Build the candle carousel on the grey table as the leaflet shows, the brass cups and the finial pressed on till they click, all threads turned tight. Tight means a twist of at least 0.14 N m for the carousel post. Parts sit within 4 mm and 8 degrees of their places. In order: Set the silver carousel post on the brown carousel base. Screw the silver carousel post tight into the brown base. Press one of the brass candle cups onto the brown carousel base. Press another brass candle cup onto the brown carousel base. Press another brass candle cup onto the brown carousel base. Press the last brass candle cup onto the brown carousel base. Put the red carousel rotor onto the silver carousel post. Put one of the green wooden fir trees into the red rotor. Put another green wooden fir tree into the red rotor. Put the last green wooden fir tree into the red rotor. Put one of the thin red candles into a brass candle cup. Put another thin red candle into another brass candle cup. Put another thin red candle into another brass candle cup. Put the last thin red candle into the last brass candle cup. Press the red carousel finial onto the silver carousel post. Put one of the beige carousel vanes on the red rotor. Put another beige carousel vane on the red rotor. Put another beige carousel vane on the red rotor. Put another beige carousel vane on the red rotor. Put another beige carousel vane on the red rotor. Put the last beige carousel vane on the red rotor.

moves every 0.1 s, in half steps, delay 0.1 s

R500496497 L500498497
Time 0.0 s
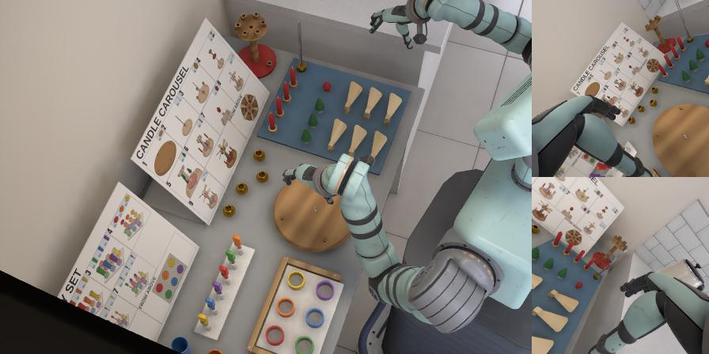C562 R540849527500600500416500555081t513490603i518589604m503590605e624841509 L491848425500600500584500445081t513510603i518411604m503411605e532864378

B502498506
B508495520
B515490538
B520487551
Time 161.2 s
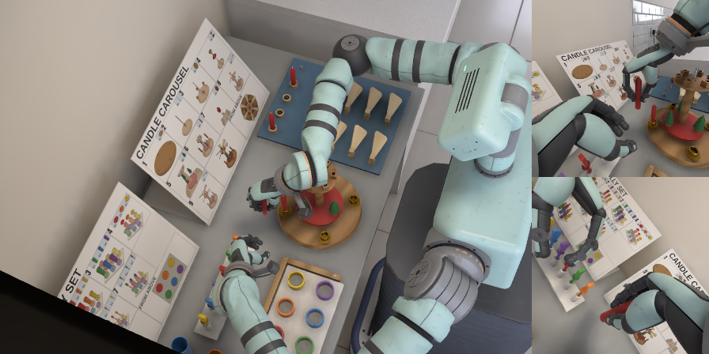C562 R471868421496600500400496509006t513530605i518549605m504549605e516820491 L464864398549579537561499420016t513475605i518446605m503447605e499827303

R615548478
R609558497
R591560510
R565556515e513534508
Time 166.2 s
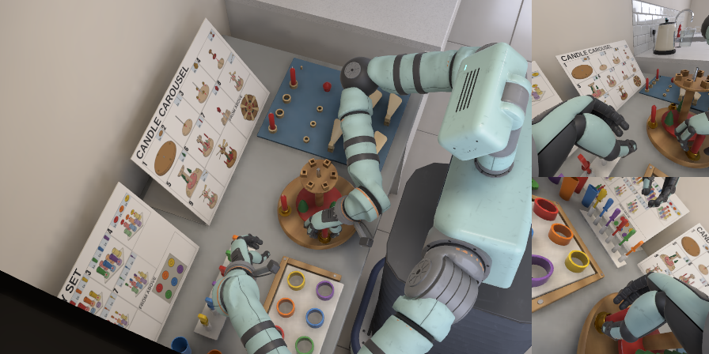C562 R497893417500600501400500509028t512519605i517560605m503560605e520836489 L464864398549579537561499420016t513475605i518446605m503447605e499827303

R428444488500504500500
R413440512500506500500
R409442541499508503500i500501500m500501500e494456524
R412448570499508503500e500460542
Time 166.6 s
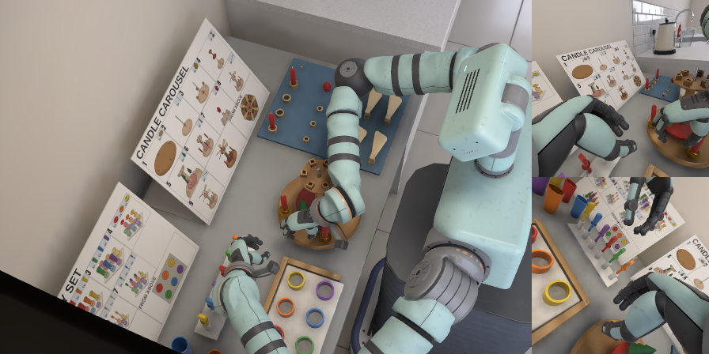C562 R479881415500600501401500512028t512519605i517560605m503560605e517826487 L464864398549579537561499420016t513475605i518446605m503447605e499827303

R424456591498510501500e509470556
R438466605498512501500e518478563
R454474614501512502500
R469482621501510502500
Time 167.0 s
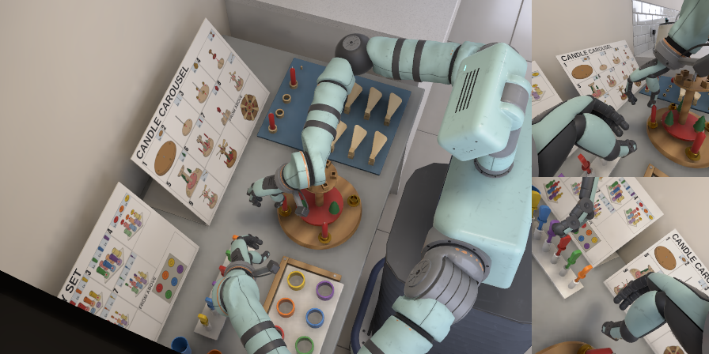C562 R463872436500600500402500520029t512519605i518561605m503561605e520820501 L464864398549579537561499420016t513475605i518446605m503447605e499827303

R481488626500512500500
R493492630500512500500
R505500628500510500500
R513506627501510502500
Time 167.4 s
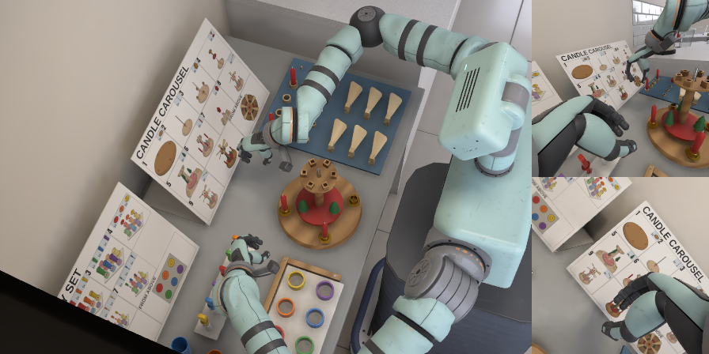C562 R459871464500600500404500528030t512519605i518561605m503561605e531819518 L464864398549579537561499420016t513475605i518446605m503447605e499827303

R521514624500508500500
R527522618500506500500e565498557
R527534601
R521544577502502499500
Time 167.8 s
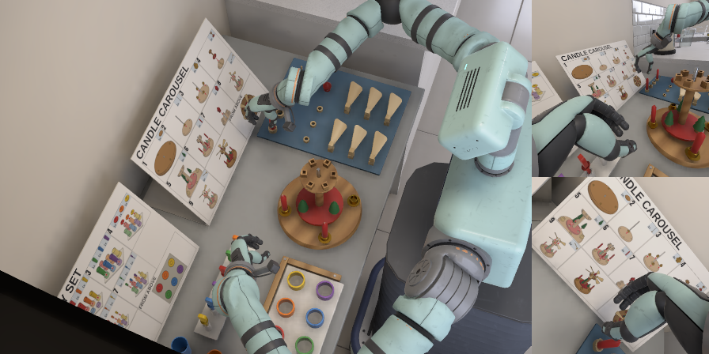C562 R464875490500600500406500533030t512519605i518561605m503561605e545819530 L464864398549579537561499420016t513475605i518446605m503447605e499827303

R514546550
R505540526
R501524508
R501508502
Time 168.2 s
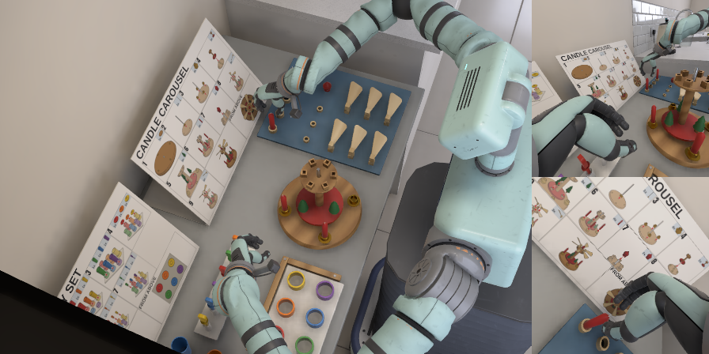C562 R466885500500600500406500534030t512519605i518561605m503561605e549823532 L464864398549579537561499420016t513475605i518446605m503447605e499827303

hold
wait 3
R502498499
hold
hold
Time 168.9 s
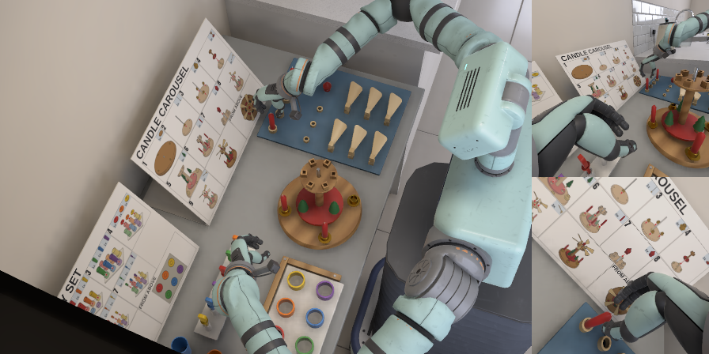C562 R466886500500600500406500534030t512519605i518561605m503561605e549824532 L464864398549579537561499420016t513475605i518446605m503447605e499827303

R504496499
hold
hold
R502518499
R502538499
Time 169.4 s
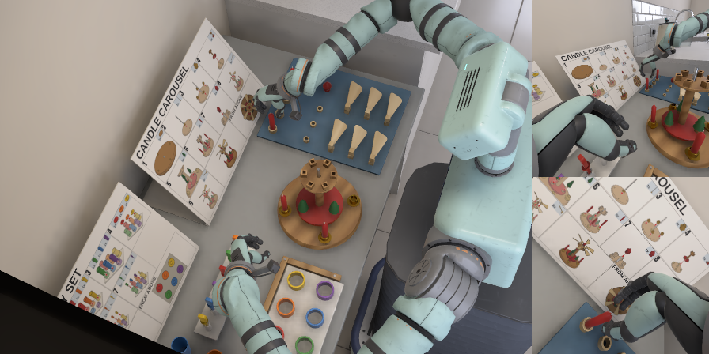C562 R466886500500600500406500534030t512519605i518561605m503561605e549825531 L464864398549579537561499420016t513475605i518446605m503447605e499827303

R503548501
R503550501499500503500
R503544501
R504534499t500503500i500497500m500497500
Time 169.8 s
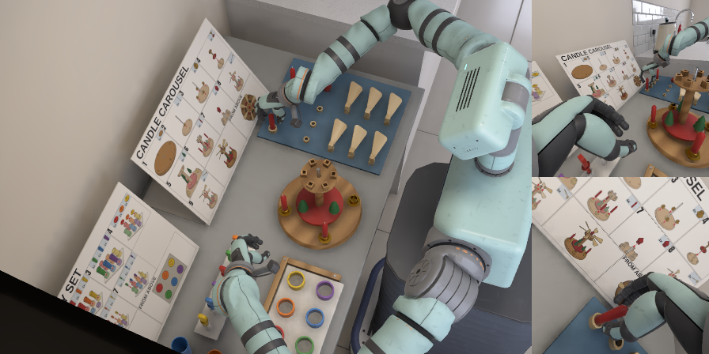C562 R466897500500600500406500534030t512519605i518561605m503561605e549831529 L464864398549579537561499420016t513475605i518446605m503447605e499827303

R504518499t500506500i500495500m500495500
Ri500495500m500495500
Rt500505500i500495500m500494500
Rt500504500i500495500m500494500
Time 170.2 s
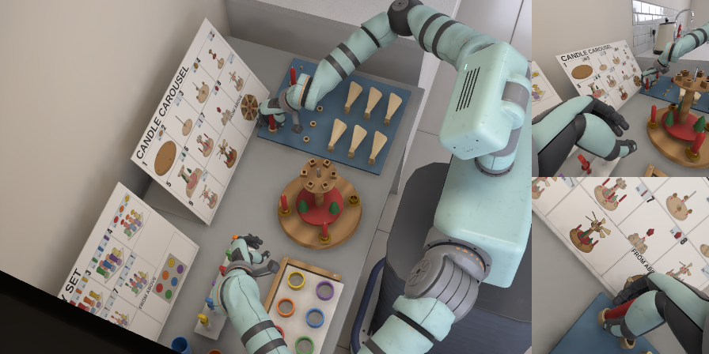C562 R466901500499600500406500534019t512524605i517556605m503556605e549833529 L464864398549579537561499420016t513475605i518446605m503447605e499827303

Rt500504500i500495500m500494500
Rt500505500i500495500m500494500
Rt500505500i500495500m500494500
Rt500500499i500495500m500499500
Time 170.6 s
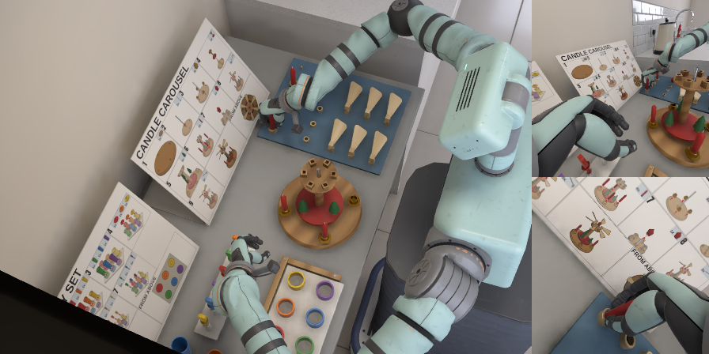C562 R466901500499600500406499534009t513528605i518550606m503549606e549833529 L464864398549579537561499420016t513475605i518446605m503447605e499827303

Rt500504499i500498499m500498499
Rt501508497i500497498m501497498
Rt501512497i500495498m501496498
R503494501t501509497i500496498
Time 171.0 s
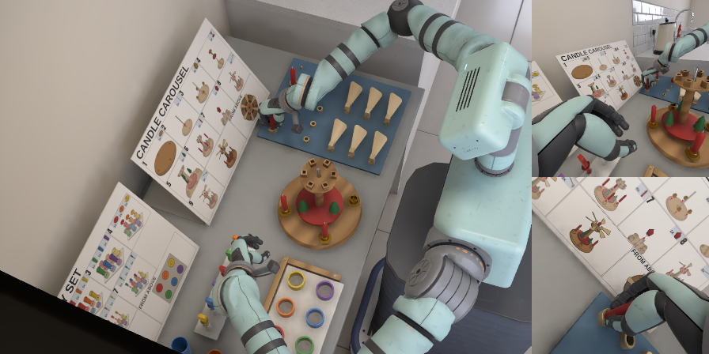C562 R466901500499600500406499534007t513529604i518549605m503548606e549833529 L464864398549579537561499420016t513475605i518446605m503447605e499827303

R503480501
R503462497e494474506
R510446486500492500500
R520436472500480500500
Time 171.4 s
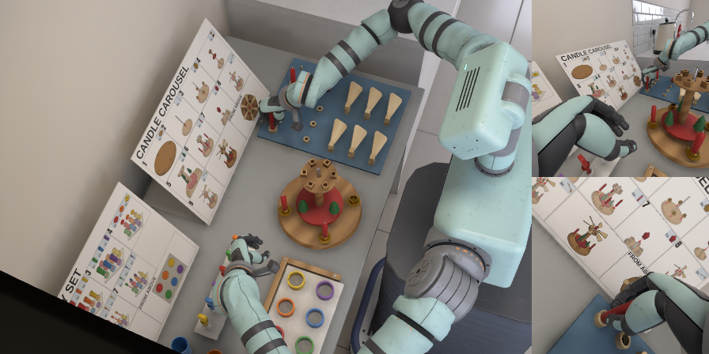C562 R466896499499600500406499533007t513529604i518549605m504548606e549828531 L464864398549579537561499420016t513475605i518446605m503447605e499827303

R539432448500466500500i499495499
R555432427501454502500t500509498m500495498
R565446413499446503500t500510497i499494498
R573464406498440501500t500511497
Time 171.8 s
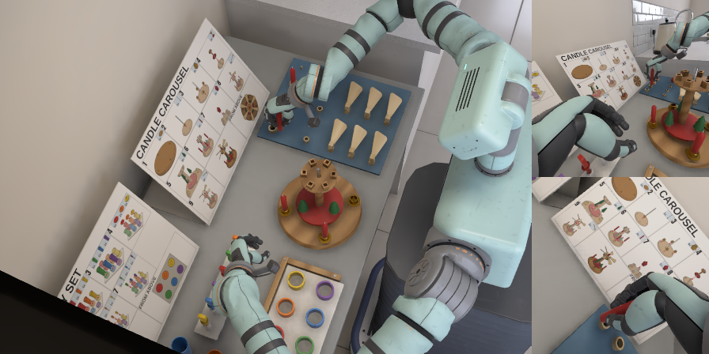C562 R475882486497600501400497505007t513529604i518549605m504548606e554821535 L464864398549579537561499420016t513475605i518446605m503447605e499827303

R573488406498444501500i500494498
R567510414498450501500
R554528430498462501500
R538538450498474501500
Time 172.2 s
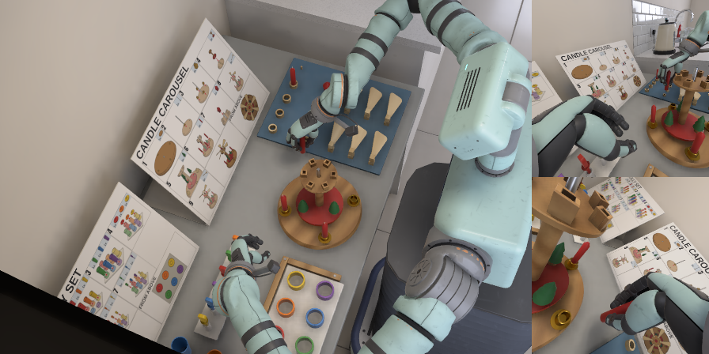C562 R489881467496600499406496467006t513530604i518549605m503548606e555824535 L464864398549579537561499420016t513475605i518446605m503447605e499827303

R522538473499484498500
R507530491
R504516499500498500500e497506497
hold
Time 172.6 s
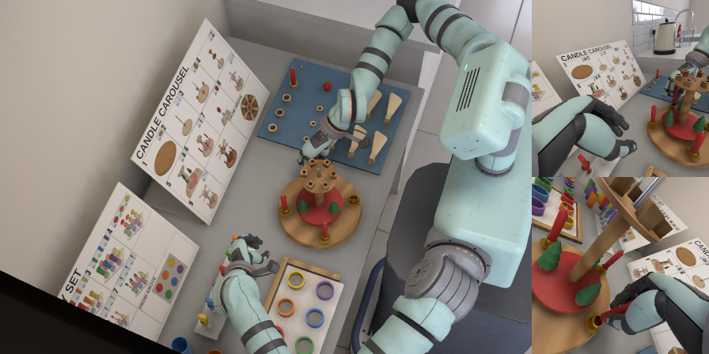C562 R493889462497600499409497458006t513530604i518549605m503548606e554828534 L464864398549579537561499420016t513475605i518446605m503447605e499827303

R502496499498500501500
hold
R503498501
hold
